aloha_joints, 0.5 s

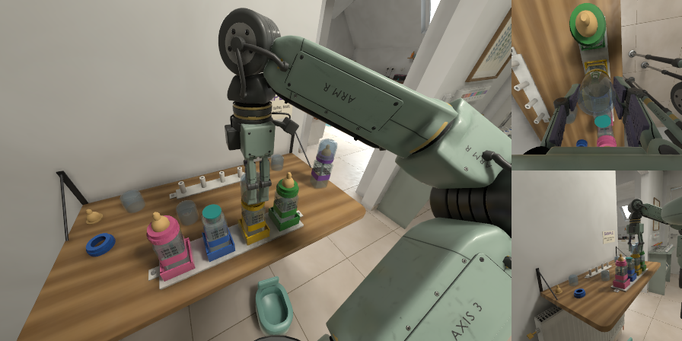R joints 47 117 -49 113 -46 111 141, 513 114 169, 0 0 -100, -83 -55 0, 54. Torso joints 619. Base. Camera 240 26 407, 79 24 -57, 29 -96 0
[0.824, 2.043, -0.858, 1.971, -0.807, 1.937, 2.460, 0.45, 0.619, 0.000, 0.000, 0.000]

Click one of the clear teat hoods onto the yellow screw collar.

[0.826, 2.039, -0.862, 1.980, -0.811, 1.931, 2.461, 0.44, 0.619, 0.000, 0.000, 0.000]
